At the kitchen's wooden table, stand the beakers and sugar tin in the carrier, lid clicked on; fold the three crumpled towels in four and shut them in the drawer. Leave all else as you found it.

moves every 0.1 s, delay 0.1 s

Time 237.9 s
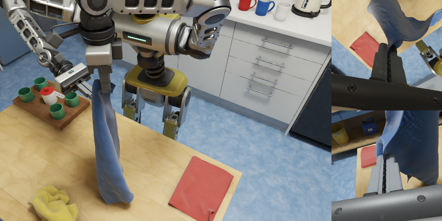C547 R445642398576534445442499419002e366588481 L467602364496600499489500599002e529566400

R490485509505495509500e506484518 L507498507500506501500
R490484508506496509500e506488516 L507499508500506501500
R489482509507496510500e508486515 L509499508500507501500
R487480511507495511500e511482515 L510499509500508501500
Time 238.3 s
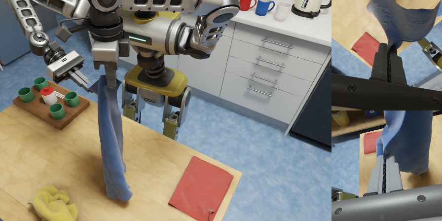C547 R442636402575546453447498415002e368583486 L469602367494600500496500600002e534566401

R487478512508494513500e513481513 L510499511500508501500
R488477510508495514500e513484508 L511499512500508501500
R489477508508496514500e513485504 L511499512500509501500
R490479506507497514500e513485500 L510500512501509502500
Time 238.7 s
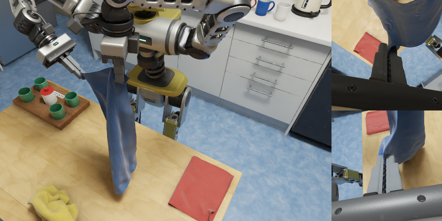C547 R435625407566567465454499411002e375574493 L475601372492600500510501600002e543566402

R491480504507498515500e514485497 L509500513501509502500
R492480504507498515500e515486494 L508500514501509501500
R492479504507498515500e514487492 L508501515500509501500
R492479503506498515500e514488491 L507501515500509502500
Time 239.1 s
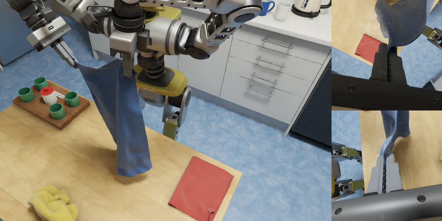C547 R431616409550583476457499410002e381568490 L479602378490600502523500597002e549567403

R493481503506498514500e513490489 L507501514501508502500
R493483503506499513500e511492489 L507501513501507501500
R493485503505499511500e509494489 L506501511501507501500
R494487502504499509500e508495490 L504501509501506501500
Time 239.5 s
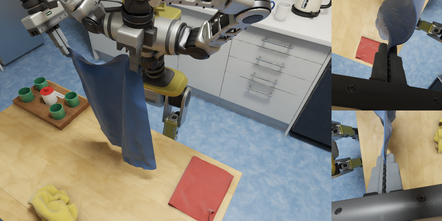C547 R428608411532594485459499409002e386564486 L482602384488599504535500594002e555568403

R496490501503499507500e506497492 L503501507500504501500
R498493501502499504500e503499494 L503500505500502500500
R498496501501500502500e500501496 L502500503500501500500
hold
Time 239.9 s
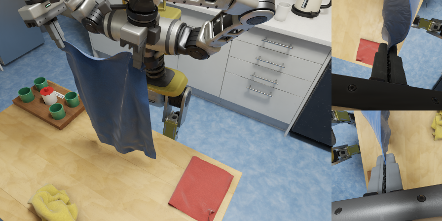C547 R426604411524596489460499408002e387564484 L483602386488599505539500592002e556568404

hold
R500500500500499500500
hold
hold
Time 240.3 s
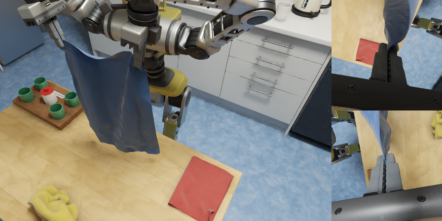C547 R426604411523597489460500408002e387564483 L483602387487599505539500592002e557568404

hold
hold
hold
hold
